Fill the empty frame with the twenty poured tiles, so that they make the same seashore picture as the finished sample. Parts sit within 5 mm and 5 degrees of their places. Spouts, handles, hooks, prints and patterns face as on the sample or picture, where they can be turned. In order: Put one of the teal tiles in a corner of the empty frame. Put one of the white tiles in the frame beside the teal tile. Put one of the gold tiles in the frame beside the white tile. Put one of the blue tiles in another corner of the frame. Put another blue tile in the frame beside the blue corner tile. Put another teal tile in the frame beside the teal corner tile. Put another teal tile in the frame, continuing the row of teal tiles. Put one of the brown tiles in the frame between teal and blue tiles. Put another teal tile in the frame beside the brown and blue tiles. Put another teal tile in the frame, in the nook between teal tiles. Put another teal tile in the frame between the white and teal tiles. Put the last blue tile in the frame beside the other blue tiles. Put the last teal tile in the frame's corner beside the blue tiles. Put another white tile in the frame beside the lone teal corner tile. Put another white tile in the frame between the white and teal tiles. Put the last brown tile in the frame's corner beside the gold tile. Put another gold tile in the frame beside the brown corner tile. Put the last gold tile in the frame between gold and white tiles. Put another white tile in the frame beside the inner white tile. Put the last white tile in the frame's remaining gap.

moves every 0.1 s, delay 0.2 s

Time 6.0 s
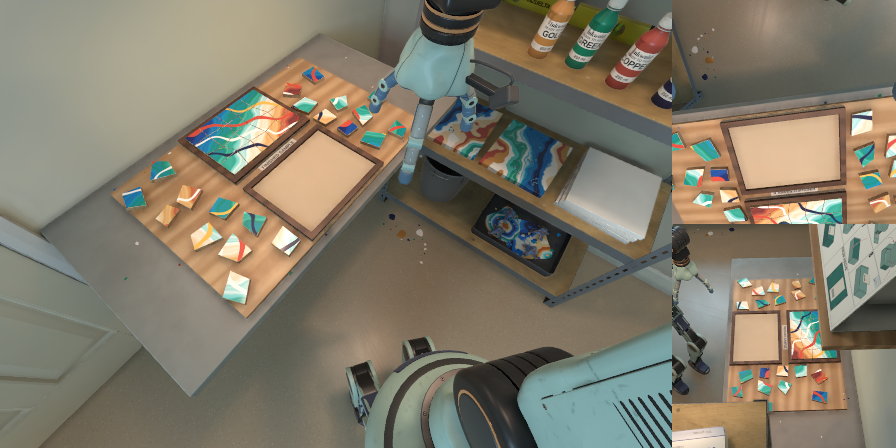C561 R530586337500600500403500477142t500418647i571541647m429541647e550502254

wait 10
B502498503
B506494512
B512489524
B519483536
B526478547
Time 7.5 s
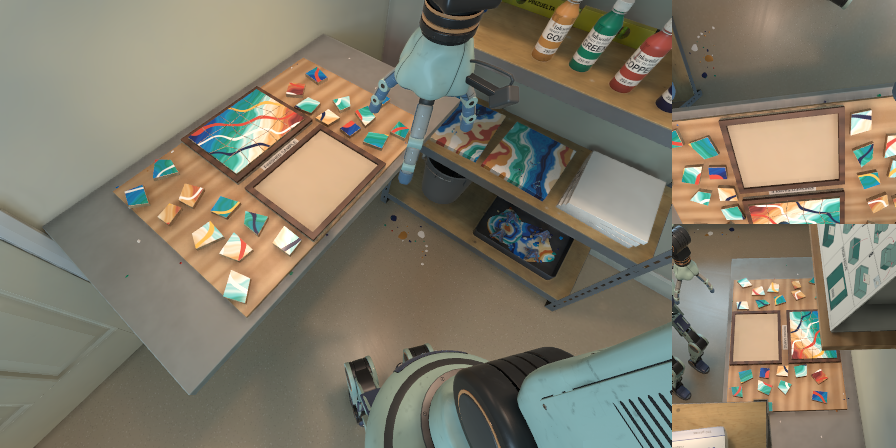C561 R530586337500600500403500477142t500418647i571541647m429541647e550502255

B531474556
B534471563
B537469569
B539468572
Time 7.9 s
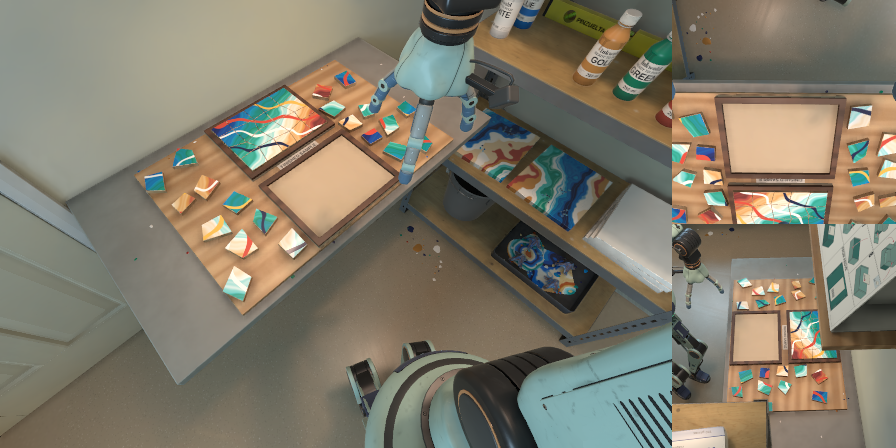C561 R530586337500600500403500477142t500418647i571541647m429541647e549502252

B540467573
B540467572
B539468571
B535471565
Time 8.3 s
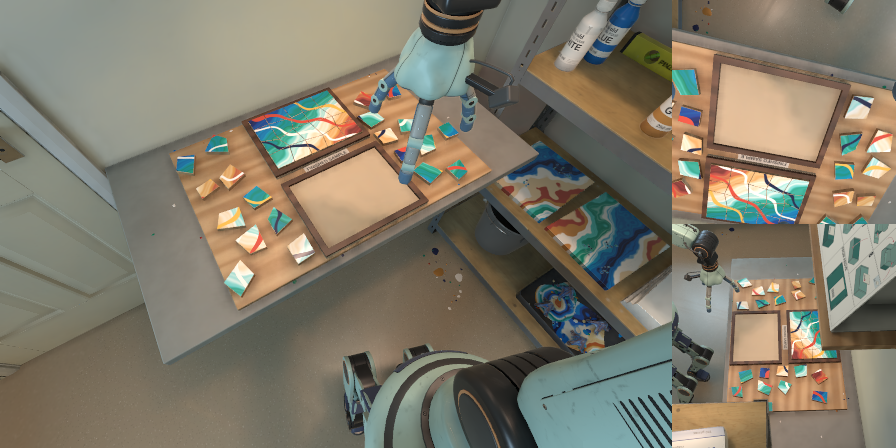C561 R530586337500600500403500477142t500418647i571541647m429541647e548502252

B532474559
B527478550
B522481541
B515486529
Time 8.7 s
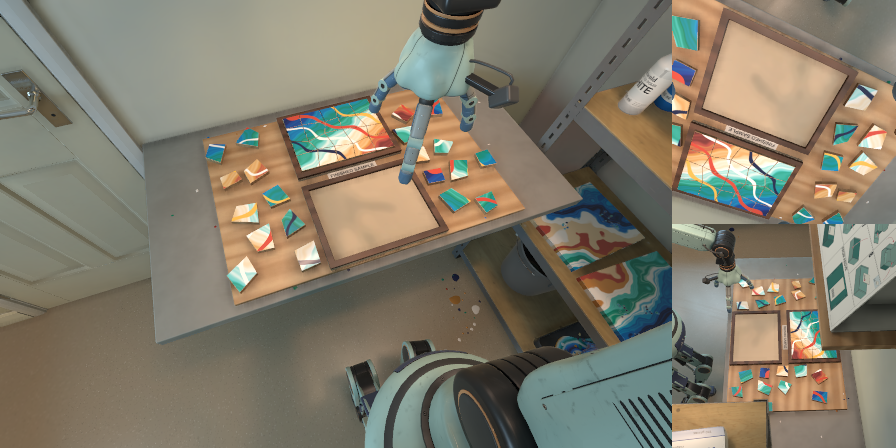C561 R530586337500600500403500477142t500418647i571541647m429541647e549503252

B509492517
hold
hold
hold
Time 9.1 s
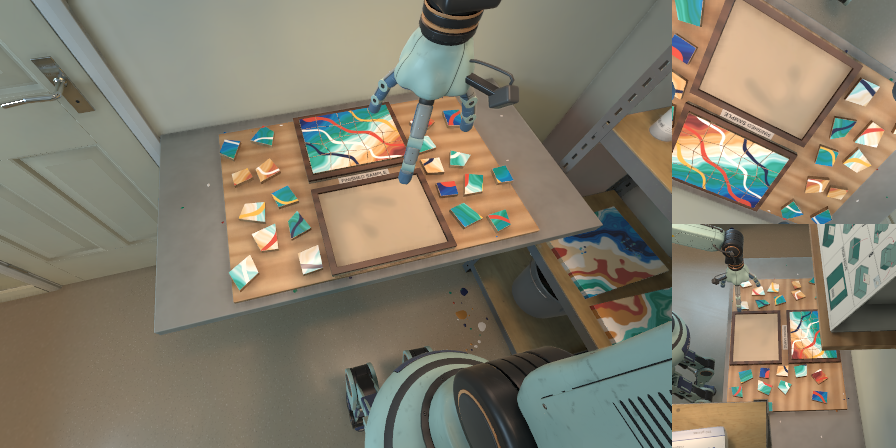C561 R530586337500600500403500477142t500418647i571541647m429541647e550503254

hold
hold
hold
hold
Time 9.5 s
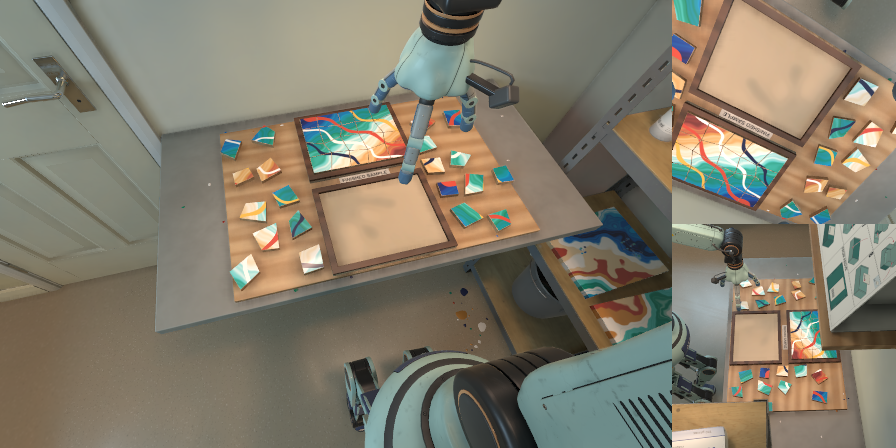C561 R530586337500600500403500477142t500418647i571541647m429541647e550502254

R498504508499502500500
R495510519498505500500
R491519536497508499500
R487526550496512498500
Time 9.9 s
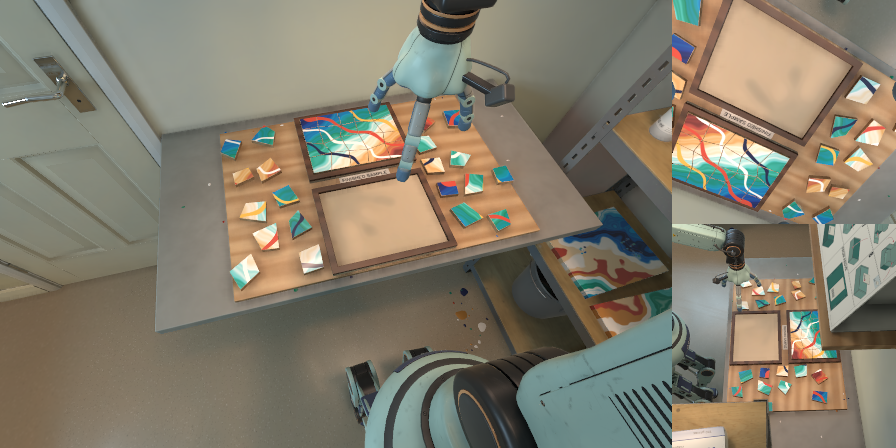C561 R529587339500600499402500479142t500418647i571541647m429541647e549503256

R484531560495514498500
R483534565495516497500
R483535565495516497500
R483536566495516497500
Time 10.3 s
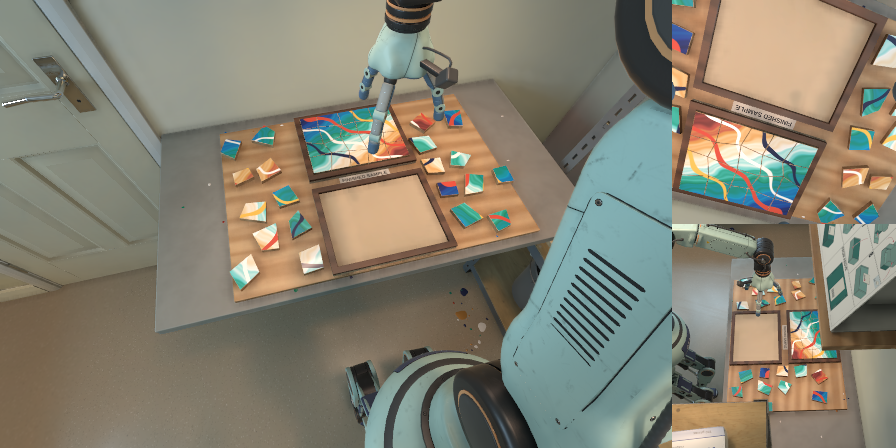C561 R524599361502600491400502497142t500418647i571541647m429541647e543509280

R484534562495515497500
R486530557496513497500
R490522541498510498500
R494514526499506498500
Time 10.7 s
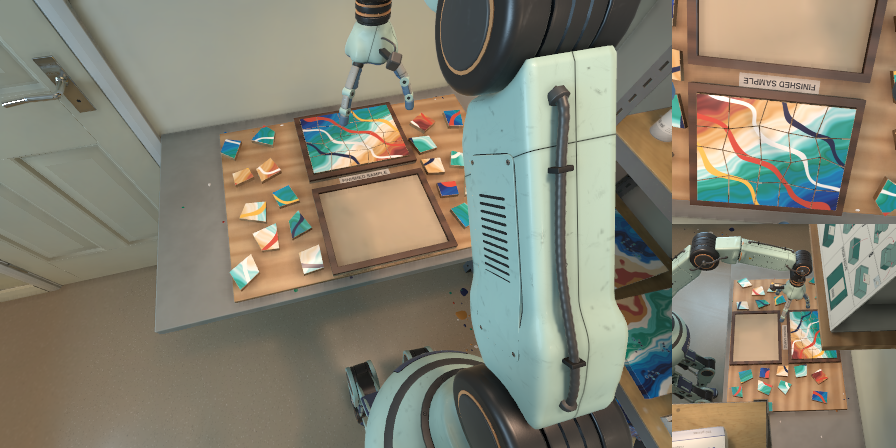C561 R517613387504598482402508519142t500418647i571541647m429541647e535532312

R497505511500503499500
R499502503
hold
hold
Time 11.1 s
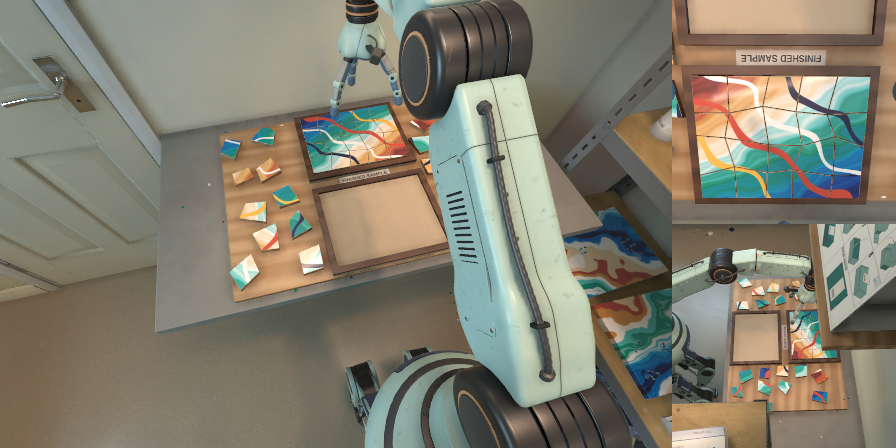C561 R514619397505598479404511527142t500418647i571541647m429541647e532550325

R505503497501498501500t500505500i495497500m505497500
R512507492501496501500t500512500i490494500m510494500
R524513484502493502500i490494500m510494500
R535519477503490502500t500510499i491495499m509495499
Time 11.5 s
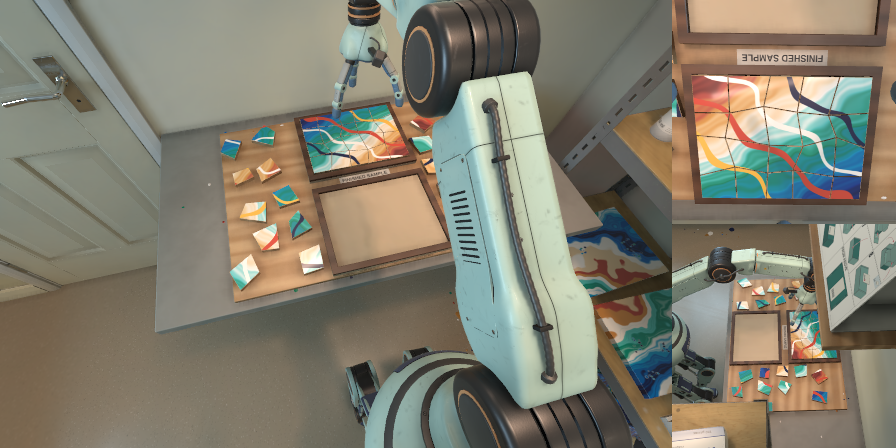C561 R516620396505598480404510525141t500421647i568539647m432539647e533548324

R546525471503487503500t500506500i491495500m509495500
R552529466504485503500t500505500i490495500m510495500
R555532464504484503500t500505500i490494500m510494500
R556532462504483503500t500507500i490494500m510494500
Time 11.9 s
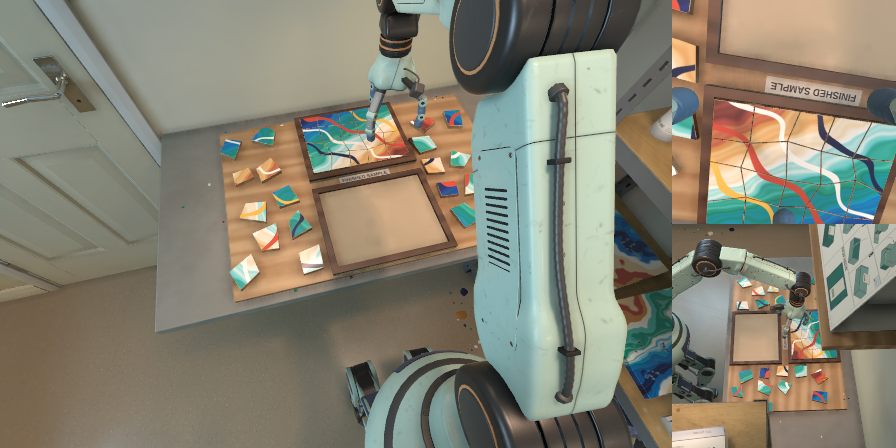C561 R532629386503599485401505509114t500434647i556532647m444532647e540535316

R555532463504483502500t500508500i490494500m510494500
R556532463504483502500t500508500i490494500m510494500
R556532464504483502500t500508500i496498500m504498500
R554530465504484501500t500508500i496498500m504498500
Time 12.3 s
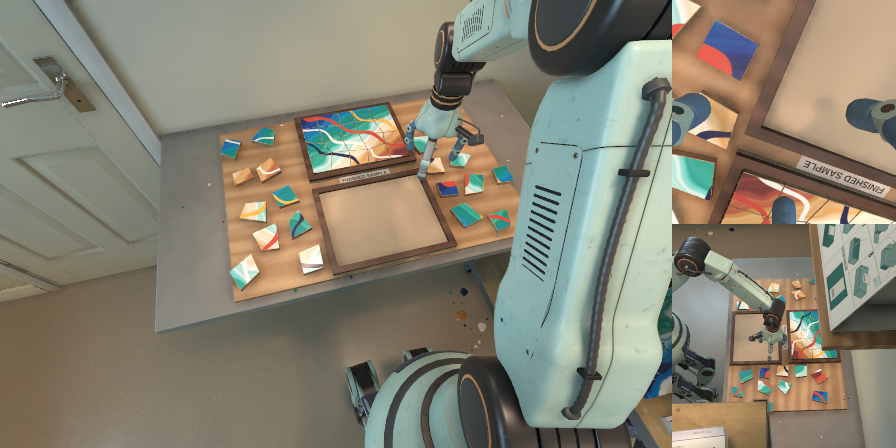C561 R560645368501600493402500481087t500443647i542524647m458524647e553524306

R547522469504486500500t500509500i497498499m503498499
R539515474503488500500t500504500i499500500m501500500
R527514482502491500500t500507499i488493497m512493497
R517516489501494500500t500504499i499499499m501499499
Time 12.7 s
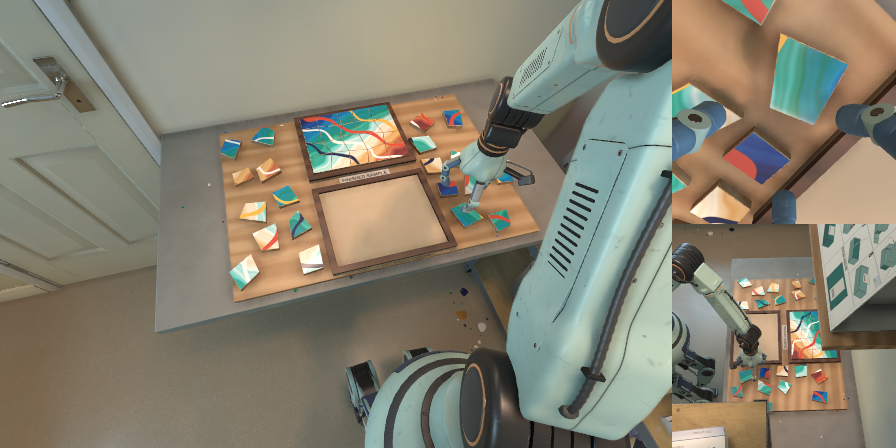C561 R579654356500600499407500463076t500452647i539522646m461522646e560523304

R507511496t500508499i490494498m510494498
Rt500501500i504502501m496502501
R500500500
Rt500498500
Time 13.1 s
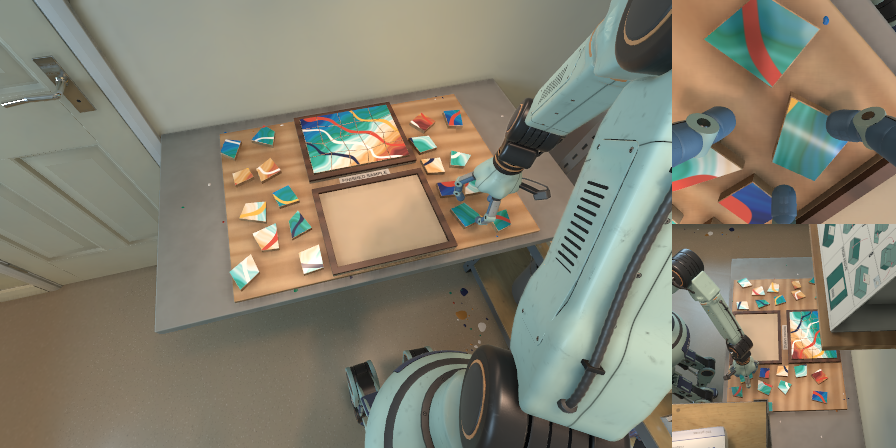C561 R585659351500600501410500456061t500458646i532519645m468519645e565524305

R500500500i503502500m497502500
R499504500
R498507499500499500500
R498510499
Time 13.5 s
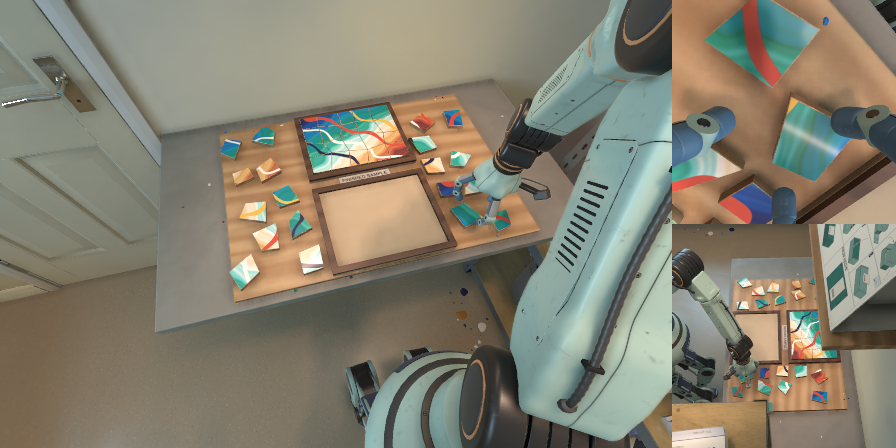C561 R585660352500600501410500456069t500457646i537521646m463521646e565525306

R499510500
R500507500
R500504500
hold
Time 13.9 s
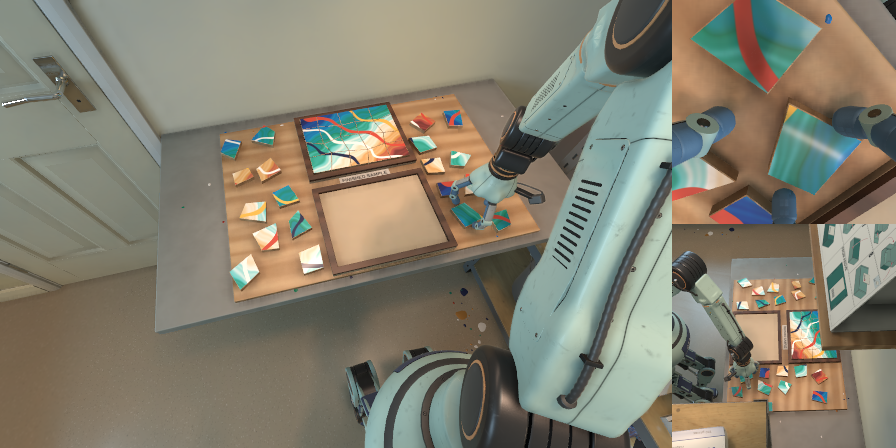C561 R585663351500600500411500455070t500457646i537522646m463522646e566526307

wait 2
Rt500507494i490494487m510494487
R499500499t500511489
Rt500511489i493496491m507496491
Rt500505498i498501504m502501504
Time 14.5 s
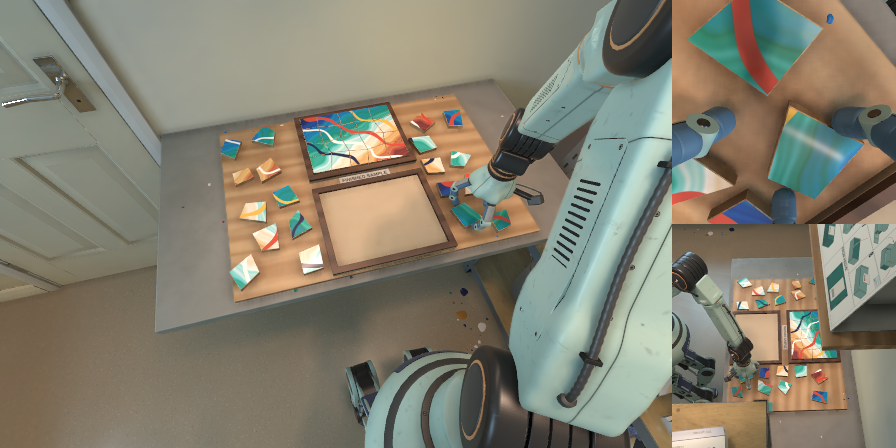C561 R585664351500600500411500455065t500458645i535520644m465520644e566527308

Rt500498506i494499505m506499505
Rt500499507i490496503m510496503
Rt500501503
Rt500505497i489495495m511495495
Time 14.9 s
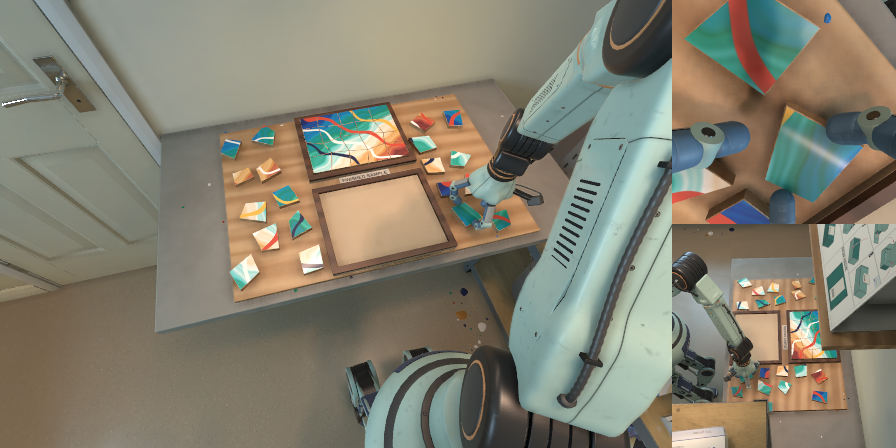C561 R584664351500600501411500455056t500467638i533518640m467518640e566527308

hold
Rm511497494
Rt500500499
hold
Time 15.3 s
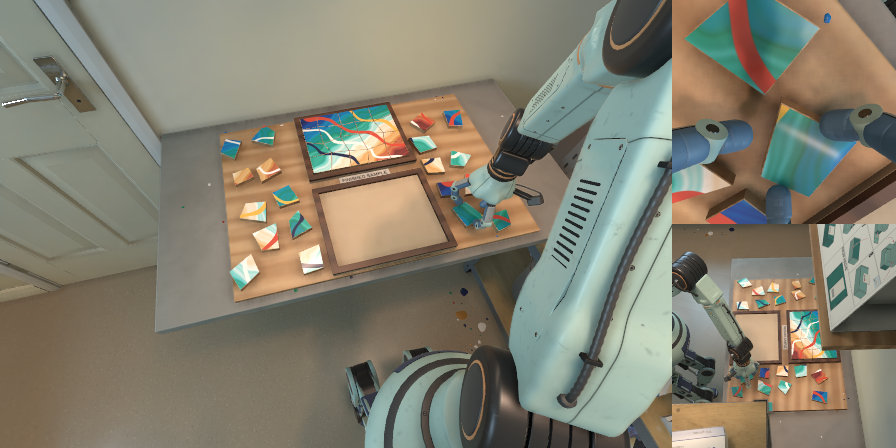C561 R584664351500600500411500455051t500471639i533514641m467514641e566527308

hold
R500496500
R499491500500501500500
R496482501500505500500
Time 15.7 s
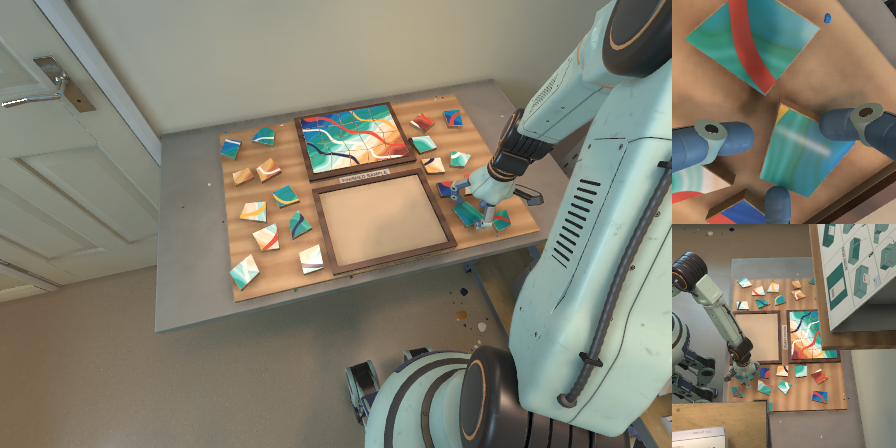C561 R584664351500600500411500455051t500471638i533514640m467514640e566527308

R492476503500511500500
R486480507500521500500
R479487511500531500500
R473494514500540500500
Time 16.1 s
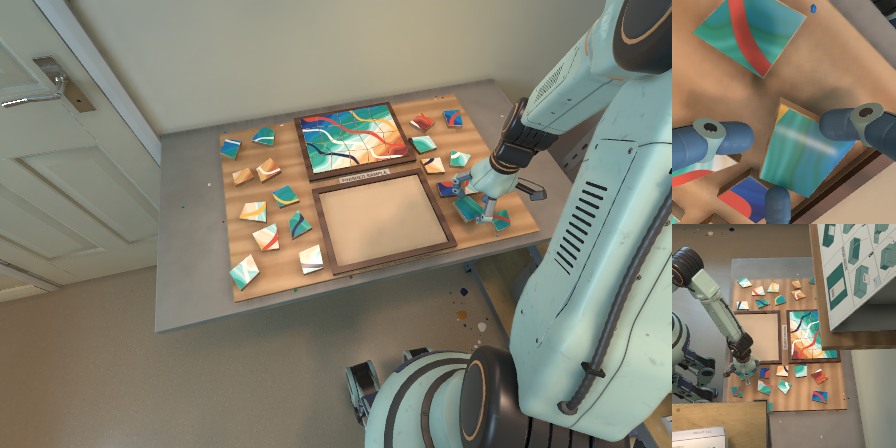C561 R582656352500600501406500466051t500470638i533514640m467514640e562522303

R470498516500545500500
R467500517500549501500
R467500517501549501500
R467500517501550501500
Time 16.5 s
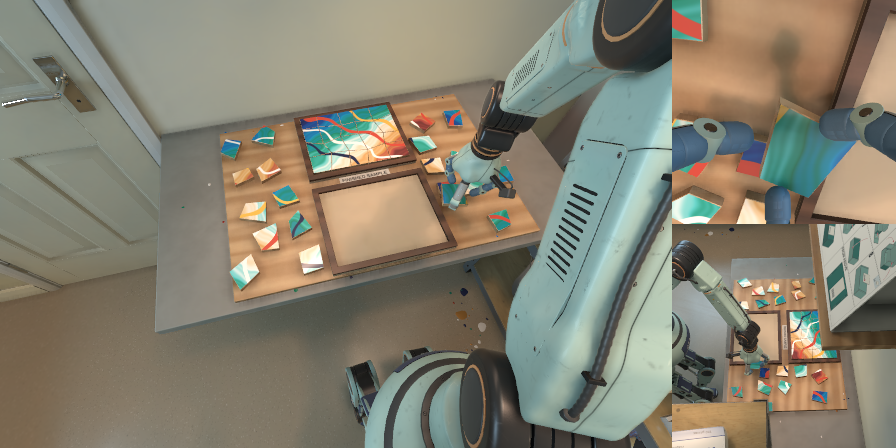C561 R572654357501600501401501517051t500470638i533514640m467514640e558522304

R468501516500549501500
R472503514500543501500
R476505512501537501500m511499497
R483508509501526501500
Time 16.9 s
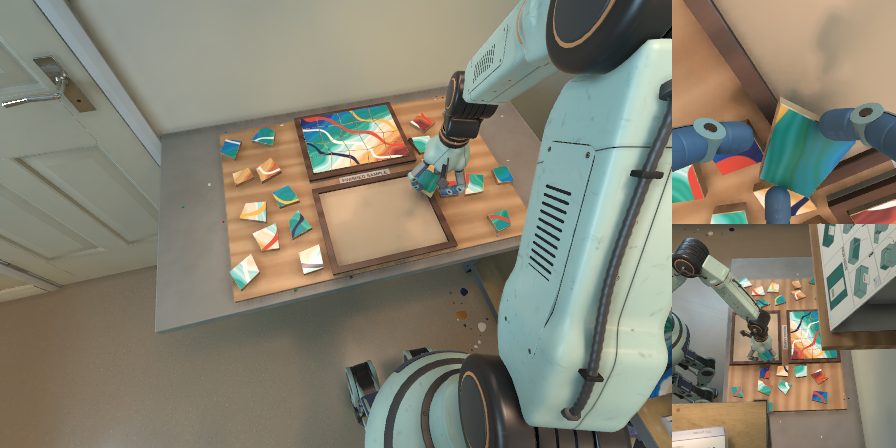C561 R558654364501600500438500578051t500470638i533514640m467514640e552525307

R490510505500516500500
R496507503500508500500
hold
R500500500
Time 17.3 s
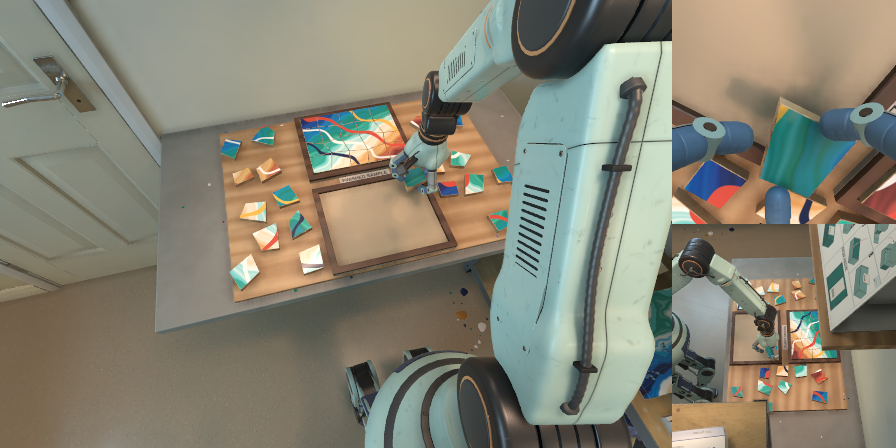C561 R550657368501600501475500597051t500470638i533514640m467514640e548528310

hold
hold
hold
hold
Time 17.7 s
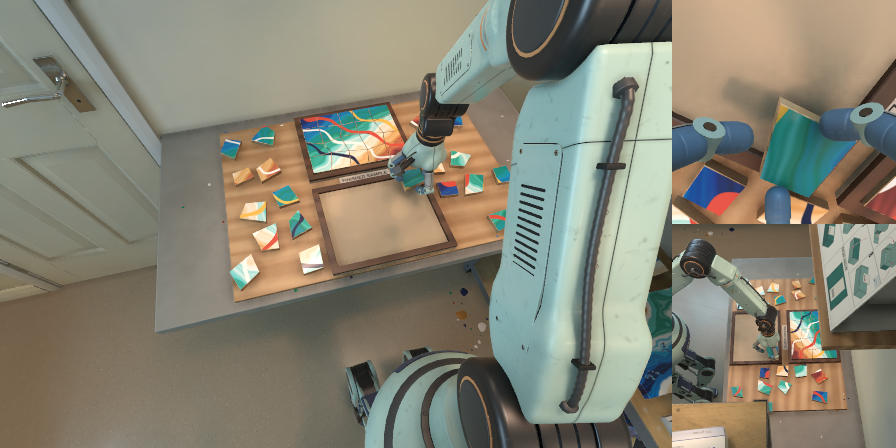C561 R549658369501600501477499597051t500470638i533514640m467514640e548528311

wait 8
R500500499501500501500
R500501499502499502500
R500503499502499502500
R500505499
R500506499
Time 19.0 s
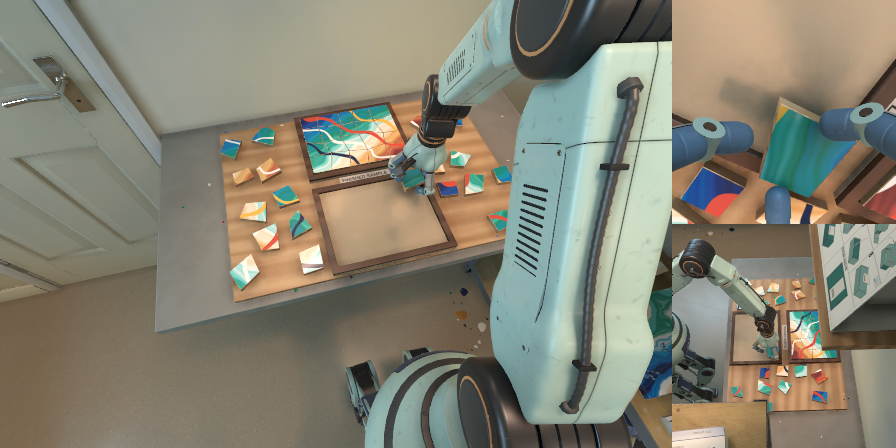C561 R549658368499600503476497597051t500470638i533514640m467514640e549528311

R500506500
R501505501
R501505502
R501505501
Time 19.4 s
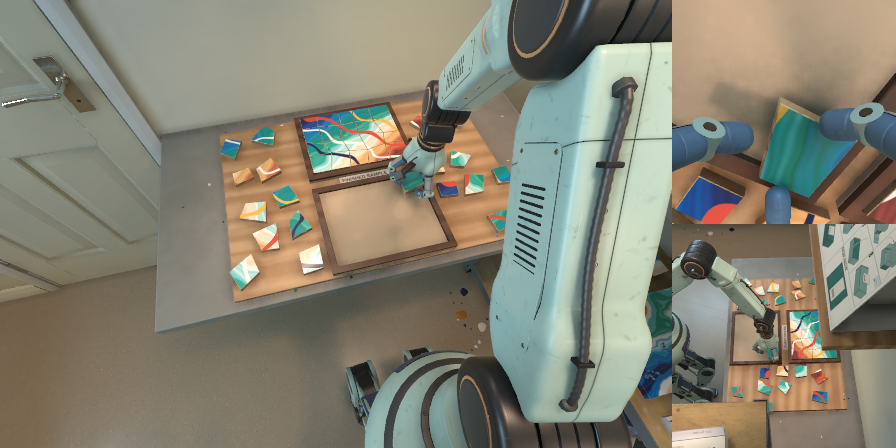C561 R550661368498600503476497597051t500470638i533514640m467514640e549529312

R500503500
R500501500
hold
hold
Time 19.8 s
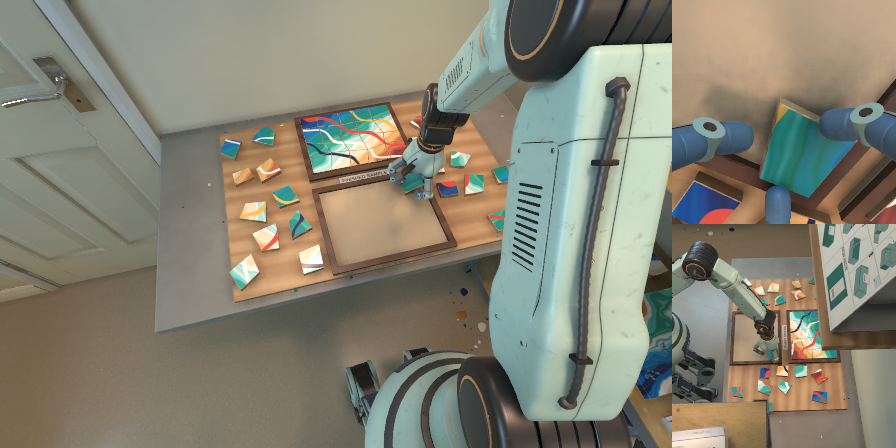C561 R550662369498600503476497597051t500470638i533514640m467514640e549530313

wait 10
R500500499i489497496m510498497
R500500498t500499500i492499497m508499498
Rt500495503i498502501m502502502
Rt500490505i503505504m497505504
R500498500t500490505i504506504m496506504
R500496500i504506503m496506503
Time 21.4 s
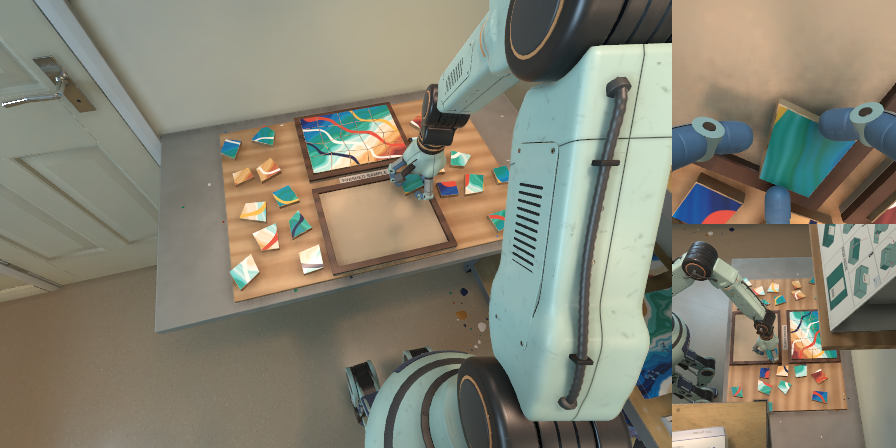C561 R550662368498600503476497597052t500469639i533514640m467514640e549530313

R500494500i501504501m498503501
R500492500i500502500
Rt500499500
hold
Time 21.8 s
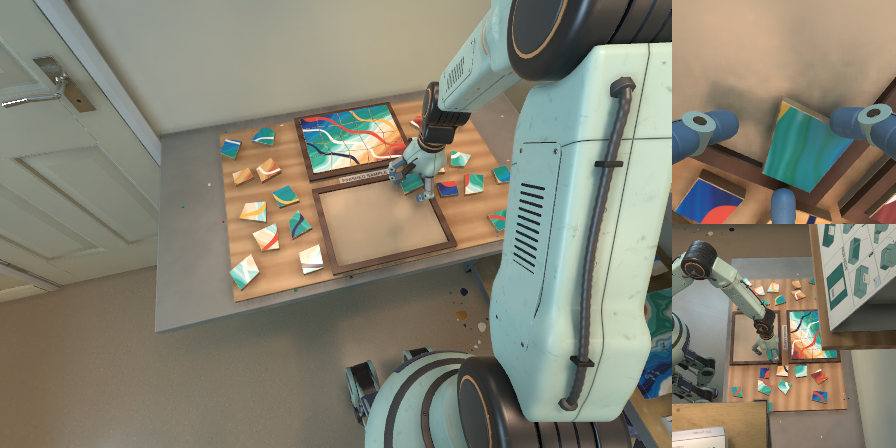C561 R550661368498600503476497597067t500459644i536520644m464521644e549529312

R500500500
hold
R499499500t500503497i498499497m503499497
R492493499500504501500t500503499i496498499m505498499
R482488497500509501500t500502498i498499497m502499497
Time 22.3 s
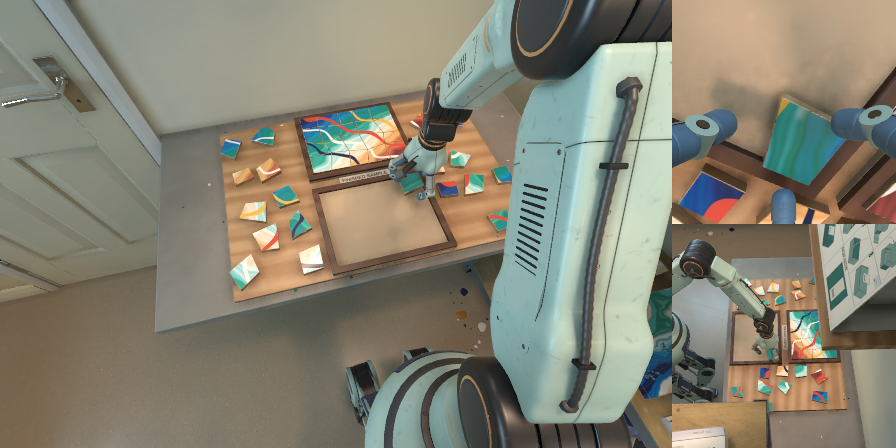C561 R550659368498600503476497597067t500459644i536521644m464521644e549528311

R466489494500517500500t500502499i496498499m503498499
R451493492499525500500t500500498i500500498m499500498
R440497490499530501500
R435499490499533501500m499501499
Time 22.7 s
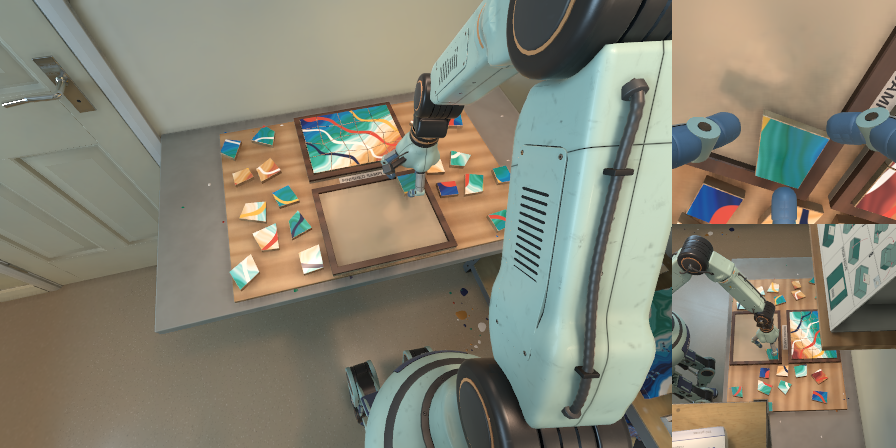C561 R542656367498600503489496599060t500462642i533519641m467519642e545526308

R435500489499534501500
R435500489499534502500
R434500489499534502500
R433500490499534501500
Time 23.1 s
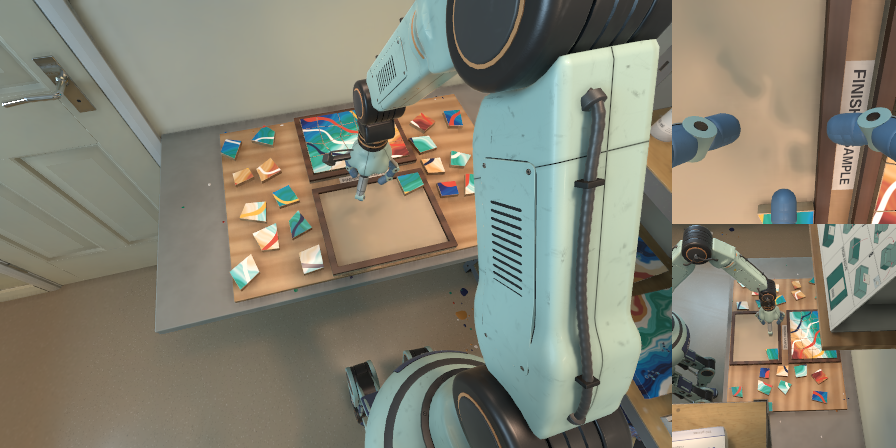C561 R515655362499600503536498593061t500461640i533519640m467519640e533526306

R435500490499534501500
R434499490499535501500
R435500490499534501500
R435501490499533501500
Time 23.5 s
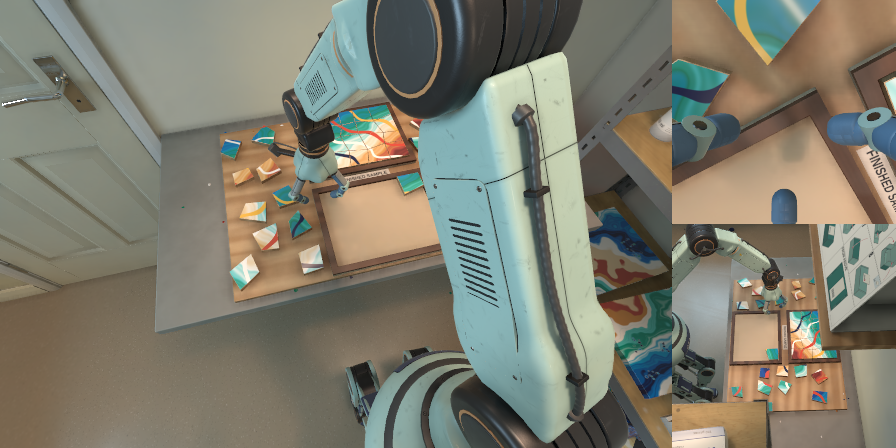C561 R486655358500600502577499564061t500461640i533519640m467519640e520530304

R438504490500532501500
R444508491500529501500
R459512494500521501500
R475515496500513501500
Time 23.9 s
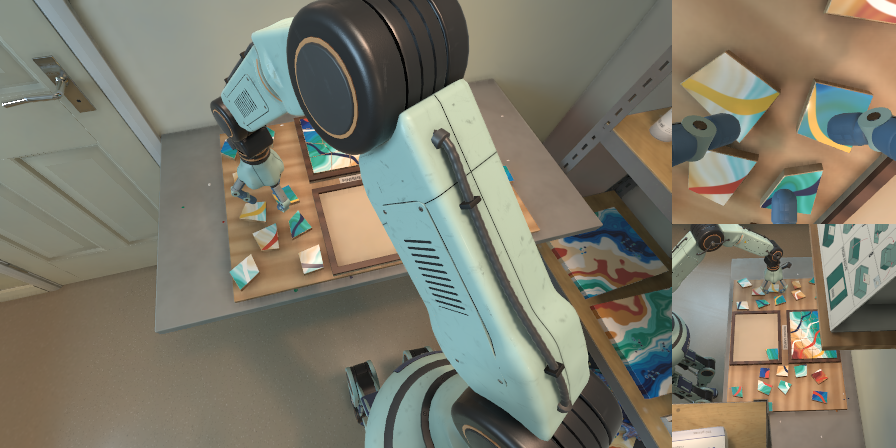C561 R455656353500600501599500515061t500461640i533519640m467520640e503540303

R489510498500506501500
R497503500
R500500500500500501500
hold
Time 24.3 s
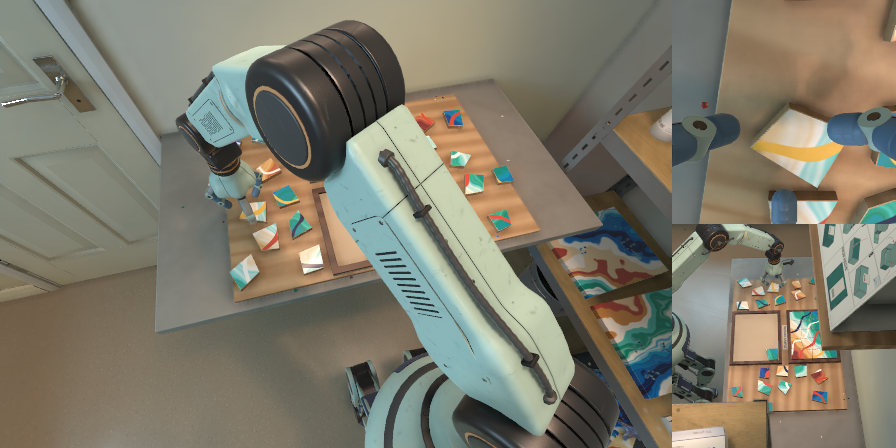C561 R446660351500600500600500498061t500461640i533519640m467520640e499545304

R501501500
R501504500
R501507500
R501510500
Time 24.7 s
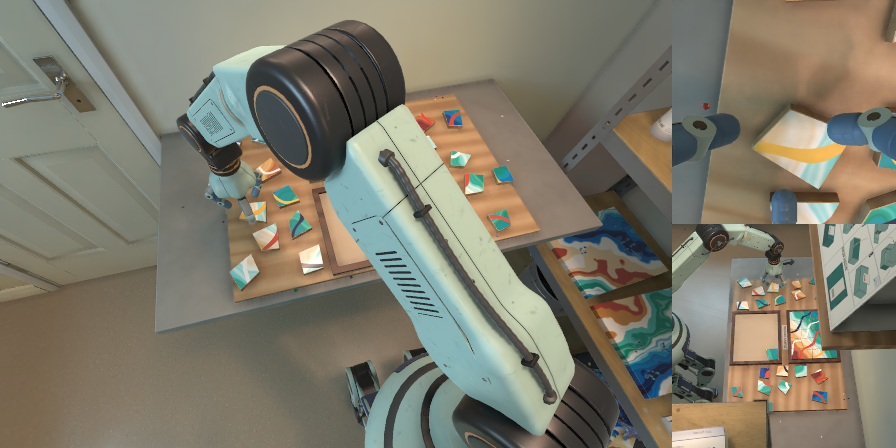C561 R446661351499600500600501498061t500461640i533519640m467520640e499545304

R501510500
R500507500
R500504500
hold
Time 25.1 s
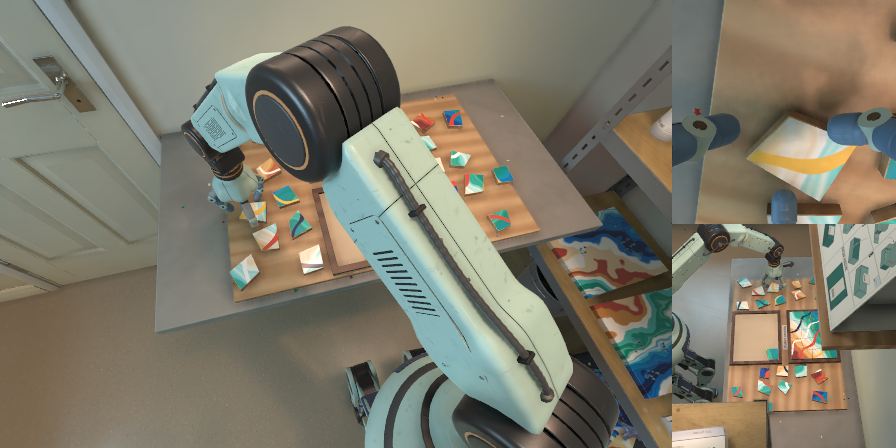C561 R446664351499600500600501498061t500461640i533519640m467520640e498547305

hold
hold
Rt500506496i490494492m510494492
R501500500t500511494i498498499m503498499
Rt500506498i497498499m503498499
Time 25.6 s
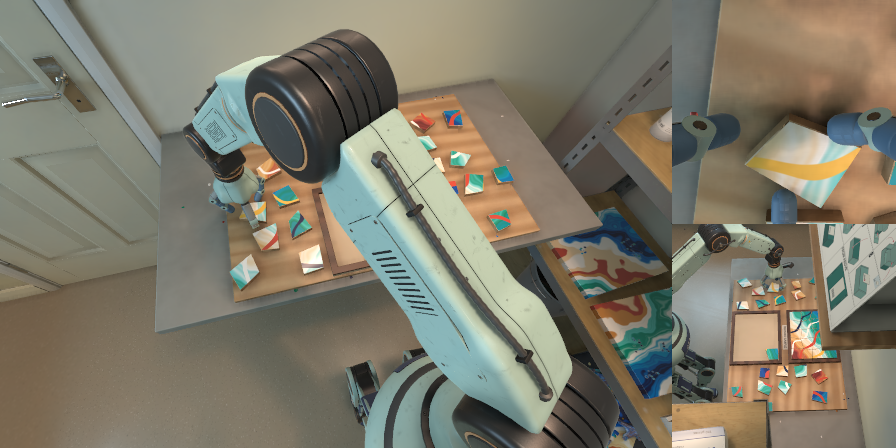C561 R446665351499600500600501498061t500461640i533519640m467519640e498547305

Ri494498500m506498500
Rt500501501i491496497m509496497
Ri491496497m509496497
Rt500503498i490497496m510496496
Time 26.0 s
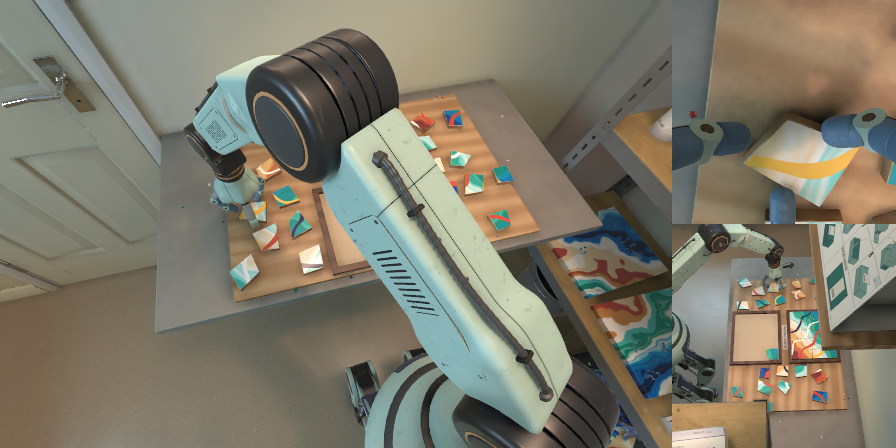C561 R446665351499600500600501498050t500469637i531516639m469516639e498547305

Rt500502499
hold
hold
hold
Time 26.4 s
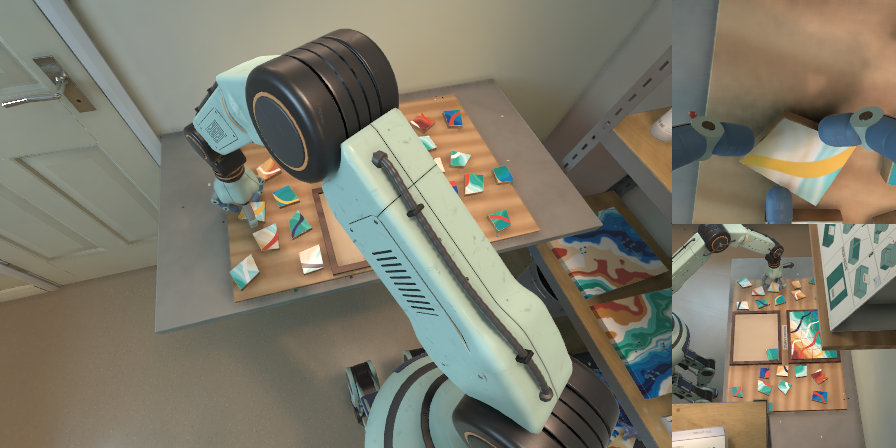C561 R446665351499600500600501498048t500472636i531514638m469514638e498547305

hold
R500496500
R502491500500499500500
R509482500500495500500
R520475501500490500500
R537478502500481500500
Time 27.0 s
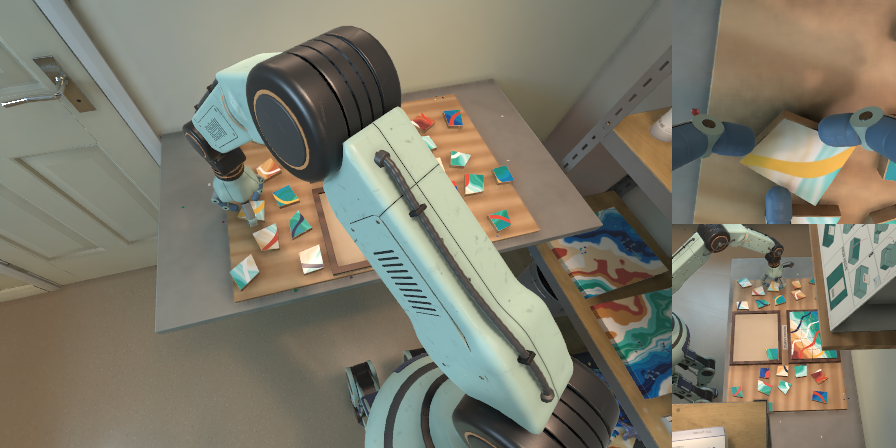C561 R447664351499600500600501499047t500472636i530514638m469514638e498546305

R552487502499473499500
R562494503499468499500t500499500
R565499503500466500500
R567500503500465500500
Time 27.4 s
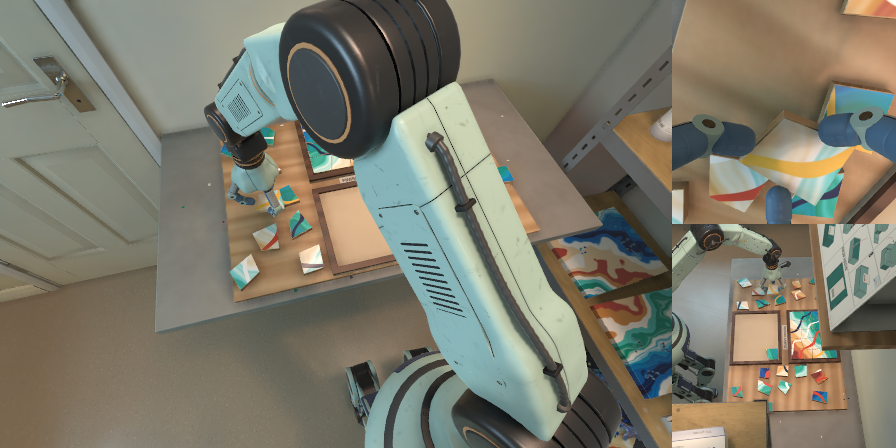C561 R465655352499600500595501532047t500472636i530514638m469514638e512533303

R567500502500465499500
R566500502500465499500
R566500503500464499500
R566500503500465499500
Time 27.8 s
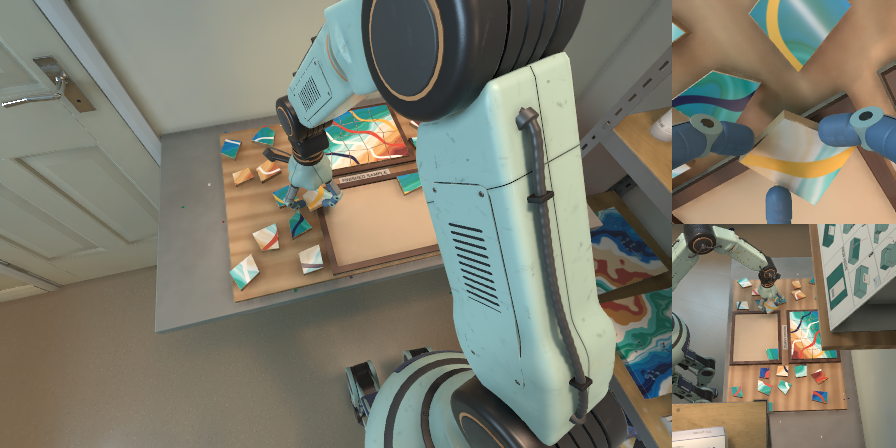C561 R494655353499600500567501575048t500471636i530514638m469514638e526526302

R566500503500465499500
R567501503500464499500
R566501503500465499500
R562503503500467499500
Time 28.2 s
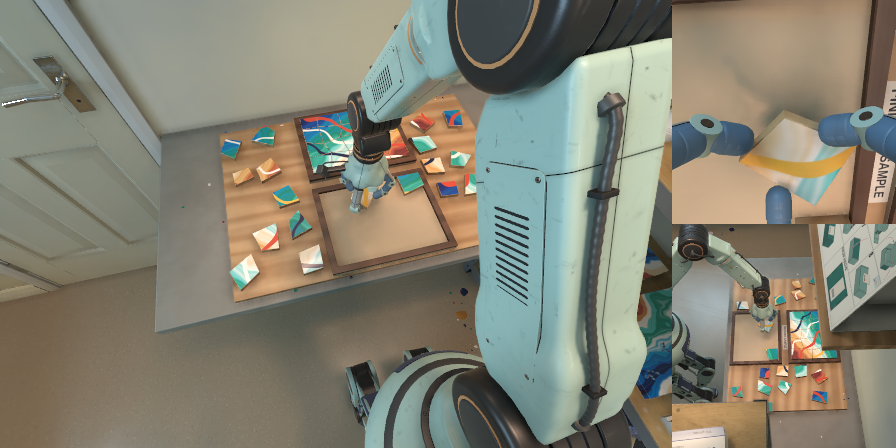C561 R519655354499600500527501596048t500471636i530514638m469514638e536523302

R558506503500469499500
R543509502500477499500
R526510502499485499500
R512507501500492499500
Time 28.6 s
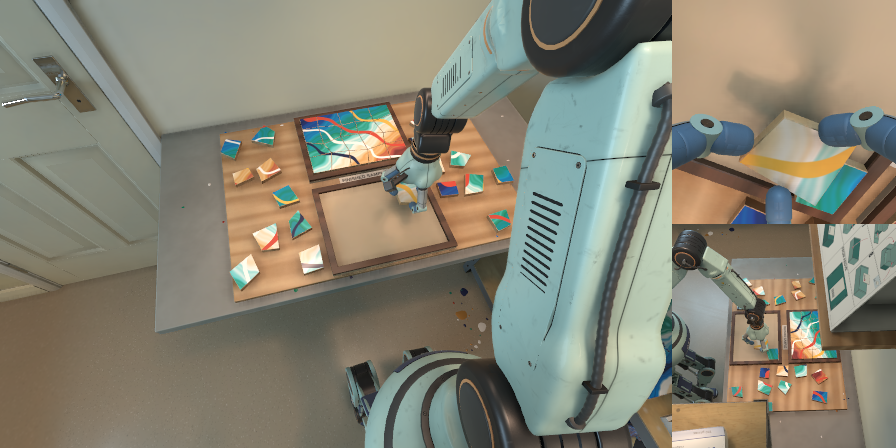C561 R549656355499600499474500597048t500471636i530514638m469514638e549523305

hold
R500500500500500500500
hold
hold
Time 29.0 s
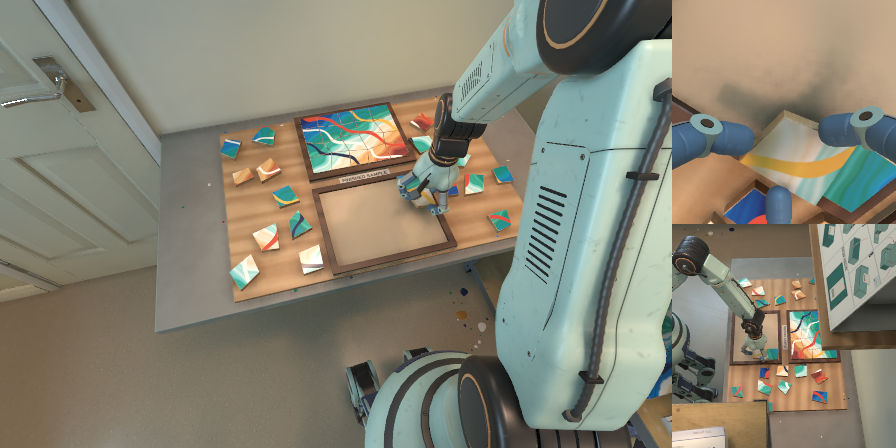C561 R554659356500600499464501593048t500471636i530514638m469514638e550524306

hold
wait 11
R501502500501499500500
R501503500502498500500
R500505500
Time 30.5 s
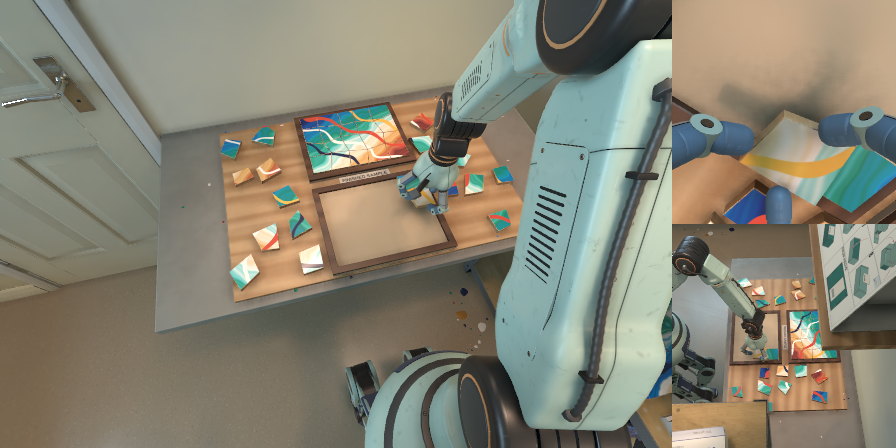C561 R554659356499600499464501593048t500471636i530514638m469514638e550524306

R500505500
R500505501
R500505502
R501506501
